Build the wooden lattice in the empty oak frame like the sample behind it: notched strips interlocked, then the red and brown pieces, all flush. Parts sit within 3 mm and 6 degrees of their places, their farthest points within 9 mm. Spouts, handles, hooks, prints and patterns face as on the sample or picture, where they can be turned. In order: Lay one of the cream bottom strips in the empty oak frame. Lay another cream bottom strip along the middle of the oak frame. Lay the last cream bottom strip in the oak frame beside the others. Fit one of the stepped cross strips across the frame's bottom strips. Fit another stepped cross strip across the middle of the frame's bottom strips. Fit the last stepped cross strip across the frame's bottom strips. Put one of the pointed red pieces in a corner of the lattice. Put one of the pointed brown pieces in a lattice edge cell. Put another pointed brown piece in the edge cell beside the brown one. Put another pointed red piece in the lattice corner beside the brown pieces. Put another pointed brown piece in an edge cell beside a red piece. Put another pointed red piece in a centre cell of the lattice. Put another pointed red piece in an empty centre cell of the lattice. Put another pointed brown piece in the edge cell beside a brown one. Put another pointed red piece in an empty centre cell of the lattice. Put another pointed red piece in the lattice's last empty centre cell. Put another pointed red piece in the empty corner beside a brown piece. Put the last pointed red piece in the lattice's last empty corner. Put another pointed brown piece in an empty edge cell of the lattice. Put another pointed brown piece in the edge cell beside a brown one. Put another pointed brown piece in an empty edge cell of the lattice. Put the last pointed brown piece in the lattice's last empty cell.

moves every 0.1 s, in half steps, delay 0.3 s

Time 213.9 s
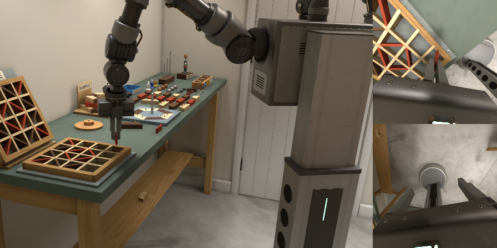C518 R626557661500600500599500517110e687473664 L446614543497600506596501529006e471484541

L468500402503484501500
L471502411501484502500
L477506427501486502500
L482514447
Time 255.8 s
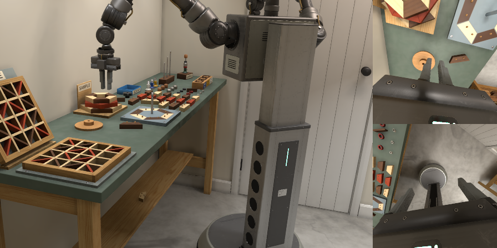C518 R589558770500600500592500540110e651473784 L422594637500600500596500473018e461474655

hold
hold
hold
hold
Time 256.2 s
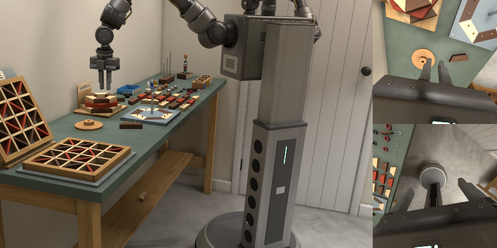C518 R586557772500600500591500542110e645473791 L422594636500600500597500475018e460474655

hold
hold
hold
hold
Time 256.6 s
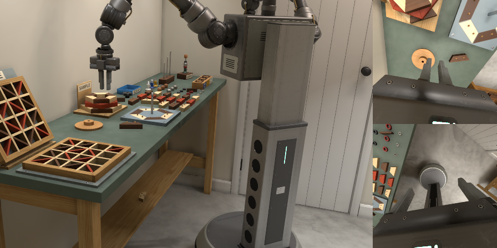C518 R585557773500600500591500543110e645473791 L422594636500600500597500475018e460474655

hold
L496500531500500504500
L493500564502500511500
L492498591504500514500
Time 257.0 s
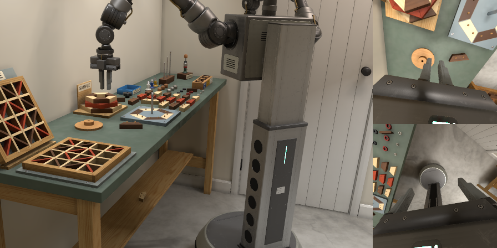C518 R586557772500600500591500543110e645473791 L422594636500600500597500475018e460474655

L491498604505500516500e510486527
L491500611504500517500e512488504
L489500612505500518500e508492483
L489500612506500517500e500502474
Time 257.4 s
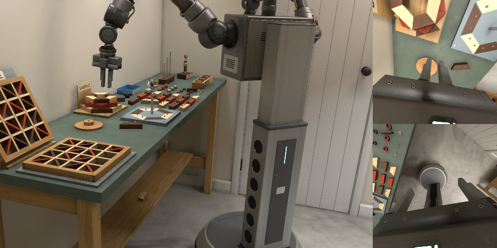C518 R586557772500600500591500543110e645473791 L421594649493600502597507475018e461472659

L488498610506502517500e489512476
L488500610505502518500e482524483
L489498612505500518500e473532491
L491500611504500517500e468540502
